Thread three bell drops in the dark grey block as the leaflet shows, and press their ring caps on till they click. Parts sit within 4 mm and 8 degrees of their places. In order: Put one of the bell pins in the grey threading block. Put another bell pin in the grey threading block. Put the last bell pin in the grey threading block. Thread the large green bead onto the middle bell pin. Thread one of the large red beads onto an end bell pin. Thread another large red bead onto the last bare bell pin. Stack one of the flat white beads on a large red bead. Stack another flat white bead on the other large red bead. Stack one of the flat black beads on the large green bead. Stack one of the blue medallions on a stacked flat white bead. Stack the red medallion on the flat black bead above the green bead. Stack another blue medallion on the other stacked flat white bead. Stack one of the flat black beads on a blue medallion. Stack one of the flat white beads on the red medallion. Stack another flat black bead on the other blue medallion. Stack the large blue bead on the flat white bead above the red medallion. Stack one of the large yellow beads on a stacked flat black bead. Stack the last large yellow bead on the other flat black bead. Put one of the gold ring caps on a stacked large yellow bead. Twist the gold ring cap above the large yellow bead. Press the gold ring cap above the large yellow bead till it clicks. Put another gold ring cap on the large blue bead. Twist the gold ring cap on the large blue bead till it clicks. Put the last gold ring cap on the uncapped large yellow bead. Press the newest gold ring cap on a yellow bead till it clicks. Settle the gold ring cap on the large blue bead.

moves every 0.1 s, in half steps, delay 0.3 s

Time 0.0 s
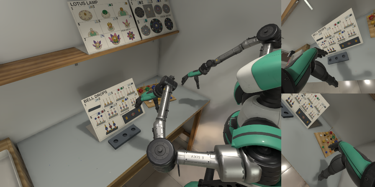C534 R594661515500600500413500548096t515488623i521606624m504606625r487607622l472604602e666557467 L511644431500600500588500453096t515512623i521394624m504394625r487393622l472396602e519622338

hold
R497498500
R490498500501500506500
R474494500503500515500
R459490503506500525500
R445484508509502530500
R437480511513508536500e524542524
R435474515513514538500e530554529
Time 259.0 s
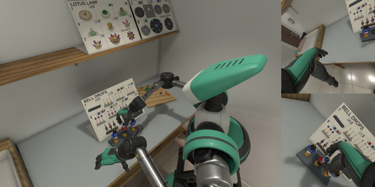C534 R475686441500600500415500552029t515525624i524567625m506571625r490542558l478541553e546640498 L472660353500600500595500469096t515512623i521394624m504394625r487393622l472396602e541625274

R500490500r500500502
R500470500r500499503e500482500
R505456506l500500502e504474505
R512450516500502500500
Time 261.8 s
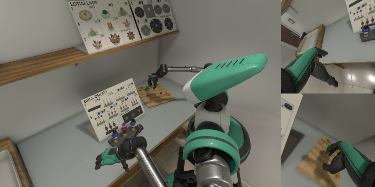C534 R527680542500600499451501587033t515523624i524571625m507571625r490540566l479539560e625632517 L472660353500600500595500469096t515512623i521394624m504394625r487393622l472396602e542624274

R530530601500514500500
R529530602501514502500
R529532602503514500500
R527530601503514500500
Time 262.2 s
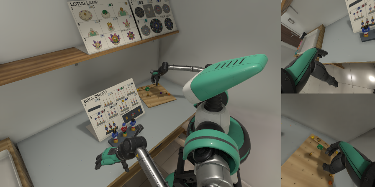C534 R534685564500600499460501591033t515523624i524571625m507571625r490540566l479539560e626633516 L472660353500600500595500469096t515512623i521394624m504394625r487393622l472396602e542624274

R527532601500514500500
R526532602500514500500
R525538595503512500500
R522544582503512500500
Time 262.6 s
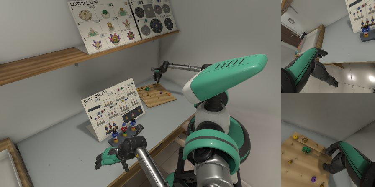C534 R540692586500600499469501595033t515523624i524571625m507571625r490540566l479539560e620634518 L472660353500600500595500469096t515512623i521394624m504394625r487393622l472396602e542624274

R515544559
R506538532503504500500
R501526513
hold
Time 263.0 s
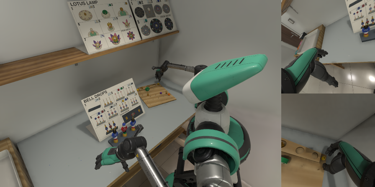C534 R545700606500600499478501598033t515523624i524571625m507571625r490541566l479539560e609637521 L472660353500600500595500469096t515512623i521394624m504394625r487393622l472396602e542624274

R499502498
hold
hold
hold
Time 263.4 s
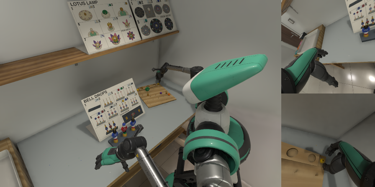C534 R546705610500600500480500598033t515523624i524571625m507571625r490541566l479539560e604640521 L472660353500600500595500469096t515512623i521394624m504394625r487393622l472396602e542625274

R499510498
R499522498
R499530498
R500530500
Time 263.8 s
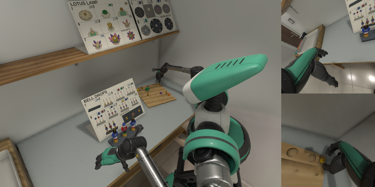C534 R546705610500600500480500598033t515523624i524571625m507571625r490541566l479539560e604639521 L472660353500600500595500469096t515512623i521394624m504394625r487393622l472396602e541625274

R499528498
R499522498
R500512500
hold
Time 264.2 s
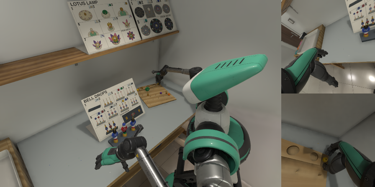C534 R546712610500600500480500598033t515523624i524571625m507571625r490541566l479539560e603641521 L472660353500600500595500469096t515512623i521394624m504394625r487393622l472396602e541625274

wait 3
Rt500504500i500496500m500496500
hold
Rt500504500m500496500
Rt500504500i500497500m500496500
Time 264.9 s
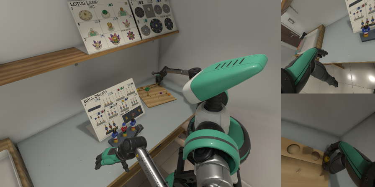C534 R546714610500600500480500598033t515523624i524571625m507571625r490541566l479539560e602642521 L472660353500600500595500469096t515512623i521394624m504394625r487393622l472396602e541625274

Ri500497500m500496500
Rt500503500i500497500m500496500
Rt500503500i500496500m500496500
R500500500t500503500m500496500
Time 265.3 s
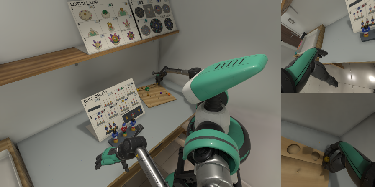C534 R546714610500600500480500598023t515528624i524566625m507566625r490541566l479539560e602642521 L472660353500600500595500469096t515512623i521394624m504394625r487393622l472396602e541625274

Rt500504500i500496500m500495500
Rt500499500i500496500m500501500
hold
Rt500502499i500501500m500498499
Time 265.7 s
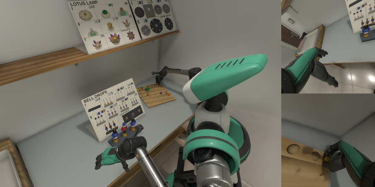C534 R546714610500600500480500598016t515530624i524562625m507562625r490541566l479539560e602642521 L472660353500600500595500469096t515512623i521394624m504394625r487393622l472396602e541625274

Rt501508499i499500500m499495499r500500499l500500499
Rt501509498r500500497l501500497
Rt500506499i500498500
Ri500498499r500500497l501500497
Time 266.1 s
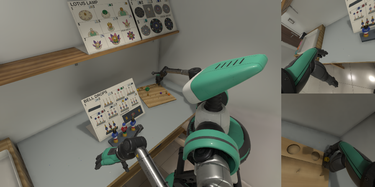C534 R546714610500600500480500598016t515530624i524560625m507562625r490540566l479539560e601642521 L472660353500600500595500469096t515512623i521394624m504394625r487393622l472396602e541625274

Rt500505499i500497499r500500497
Rt500507498m500495498r500500497l500500498
Rt500508498r500500497l500500498
R502490499m500495498r500500497l500501498
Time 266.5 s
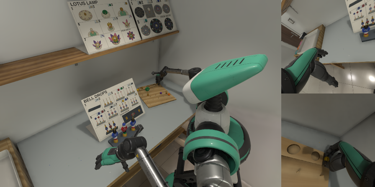C534 R546714610500600500480500598014t515532624i524560625m506561626r490540563l479539556e601642521 L472660353500600500595500469096t515512623i521394624m504394625r487393622l472396602e541625274

R500474497l500501498
R496460480498498501500
R486456451498494501500t499507498r500501498l500501499
R481460424500492500500t499508498i499497499m500494498l500501499
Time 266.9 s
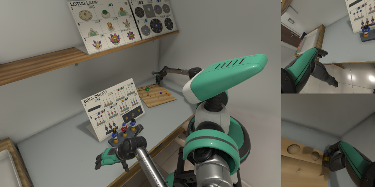C534 R546713610500600500480500598013t516532624i524560625m506561626r490540559l479539554e602642521 L472660353500600500595500469096t515512623i521394624m504394625r487393622l472396602e541625274

R475468405500488500500t499509498l500501499
R474474395499486498500t499510497i499496499m500493497r499501499l500501499
R472478392497486500500t500511497l500501499
R472480392497488500500r500501499e540492488
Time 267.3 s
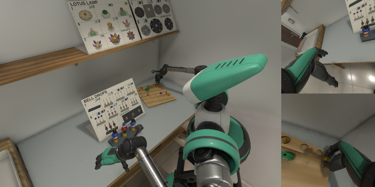C534 R543704598500600501476499597013t515532624i524560625m506561626r490541558l478541552e611637520 L472660353500600500595500469096t515512623i521394624m504394625r487393622l472396602e541625274

R473482393497488500500r500501499e532496491
R473480393499488498500e526498493
R472476392500486500500e520494493
R472480392498486501500e512496495
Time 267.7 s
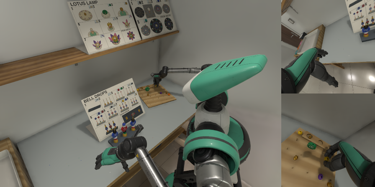C534 R538700576500600500467500594012t515533624i523559625m506561626r490542557l478542551e622634518 L472660353500600500595500469096t515512623i521394624m504394625r487393622l472396602e541625274

R470482393497486500500e503500500
R467480393497486500500
R463480394497486500500
R463482394499488498500
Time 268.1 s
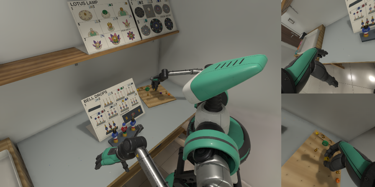C534 R532695554500600501458499591012t515533624i523559625m506561625r490542556l478542551e627633516 L472660353500600500595500469096t515512623i521394624m504394625r487393622l472396602e541625274

R460480397499488498500
R458480398499486498500
R457480399497486500500
R454480399497486500500
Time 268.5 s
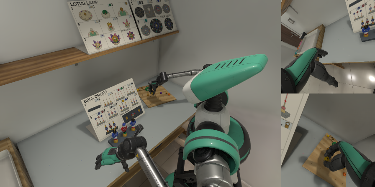C534 R525691532500600501450499587012t515533624i523559625m506561625r490542556l478542551e624633517 L472660353500600500595500469096t515512623i521394624m504394625r487393622l472396602e541625274

R453478401500488500500
R450478400500488500500
R447478403500486500500e409504505
R445480404499486498500t499510497m500492497e401500499
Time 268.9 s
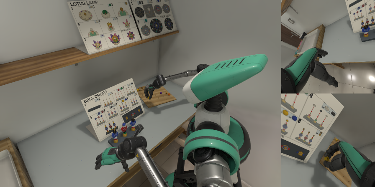C534 R516687510500600500442500581012t515533624i523559625m506561626r490542556l478542551e614635520 L472660353500600500595500469096t515512623i521394624m504394625r487393622l472396602e541625274

R442478407500486500500e397498492
R442480407498488501500
R441478408498488501500
R439480410498486501500
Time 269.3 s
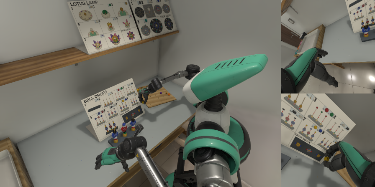C534 R505682490500600500434500575012t515533624i523559625m506561626r490542556l478542551e595636521 L472660353500600500595500469096t515512623i521394624m504394625r487393622l472396602e541624274

R436478412500486500500e402492461
R435478414500488500500e404488454
R433478412498488501500e410490449
R435480411498486501500e417492442
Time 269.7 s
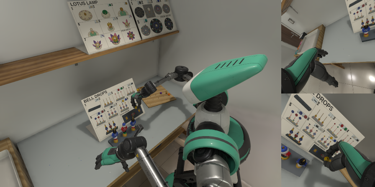C534 R493678471500600500427500569012t515532624i523559625m506561626r490542556l478542551e573636516 L472660353500600500595500469096t515512623i521394624m504394625r487393622l472396602e541625274

R436476412498486501500e423488437
R438478414500488503500e428488433
R435482414501488502500e432490429
R436488418501488502500e441492427
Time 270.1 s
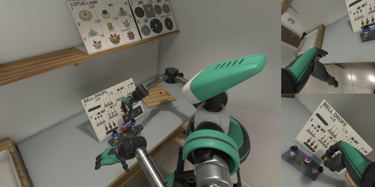C534 R479673452501600500421501562012t514532624i523559625m506561626r490542556l478542551e554634506 L472660353500600500595500469096t515512623i521394624m504394625r487393622l472396602e541625274

R444498427498488501500e453496435
R460510445498492501500
R478520469
R491520489500498503500
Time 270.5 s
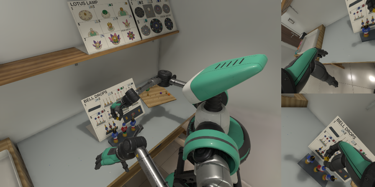C534 R466670434501600500416501555012t514532624i523559625m506561626r490542556l478542551e540632490 L472660353500600500595500469096t515512623i521394624m504394625r487393622l472396602e541625274

hold
hold
R500498500
hold
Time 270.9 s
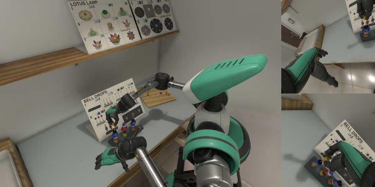C534 R461674428500600500415500552012t514532624i523559625m506561626r490542556l478542551e535633483 L472660353500600500595500469096t515512623i521394624m504394625r487393622l472396602e541625274

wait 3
R502502499
R502506499
R502510499
R502512499
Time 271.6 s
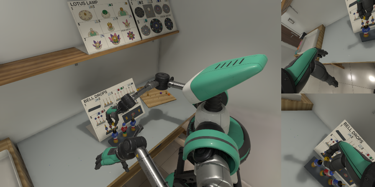C534 R461674428500600500415500552012t514532624i523559625m506561626r490542556l478542551e535633483 L472660353500600500595500469096t515512623i521394624m504394625r487393622l472396602e541625274

R502512499
R500512500
R501512502
R501512502
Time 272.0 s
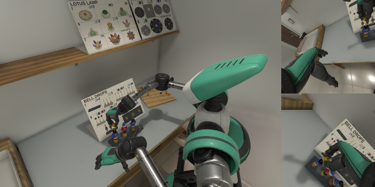C534 R461676428500600500415500552012t514532624i523559625m506561626r490542556l478542551e535634483 L472660353500600500595500469096t515512623i521394624m504394625r487393622l472396602e541625274

R501510502
R500510503
R500510506
R500510506
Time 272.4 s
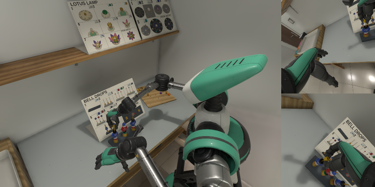C534 R462679428500600500415500552012t514532624i523559625m506561626r490542556l478542551e535635483 L472660353500600500595500469096t515512623i521394624m504394625r487393622l472396602e541625274

R500510503
R500508500
hold
hold
